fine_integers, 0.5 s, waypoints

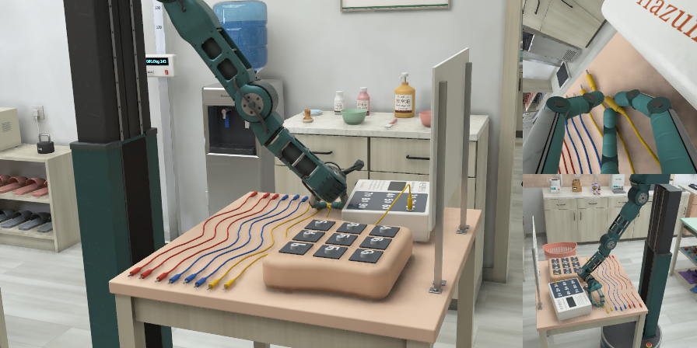R 363 268 18, -23 70 -67, 22 -64 -74, 17, tips 0 -18 152, 14 8 151, -14 8 151. Base. Camera 911 -1449 552, -39 89 -24, 92 39 -4
36337,26813,1805,-22840,-3722,1583,1707,0,-1817,15236,1428,824,15116,-1373,793,15126,0,0,0

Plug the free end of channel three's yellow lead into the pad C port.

36133,26847,1135,-22931,-3704,1635,0,0,-998,14880,607,362,14706,-411,262,14682,9,0,-2
